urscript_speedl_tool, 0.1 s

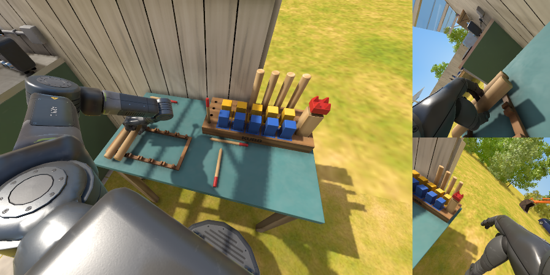R 486 268 94, 4 98 17, 27 -17 95, 96, tips 15 -12 123, 23 106 124, 6 106 125, -10 40 67, -21 39 60. L -352 555 458, -41 90 -15, 89 37 -25, 25, tips 16 -27 124, 24 -67 125, 6 -68 125, -10 -40 61, -21 -39 55. Base. Head 31 50. Camera 601, -3 80 59, 100 3 0

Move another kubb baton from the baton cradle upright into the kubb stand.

speedl(in_tool([0.000, 0.000, 0.000, 0.00, 0.00, 0.00]), a=5) # right
rq_move(0) # right
set_thumb([0.000, 0.000, 0.000]) # right
set_index([0.000, 0.000, 0.000]) # right
set_middle([0.000, 0.000, 0.000]) # right
set_ring([0.000, 0.000, 0.000]) # right
set_little([0.000, 0.000, 0.000]) # right
speedl(in_tool([0.020, 0.045, -0.205, -0.26, 0.34, 0.30]), a=5) # left
rq_move(228) # left
set_thumb([0.000, 0.000, 0.000]) # left
set_index([0.000, 0.000, 0.000]) # left
set_middle([0.000, 0.000, 0.000]) # left
set_ring([0.000, 0.000, -0.009]) # left
set_little([-0.006, -0.001, -0.013]) # left
set_base([0.000, 0.000, 0.00])
set_head([0.00, 0.00])
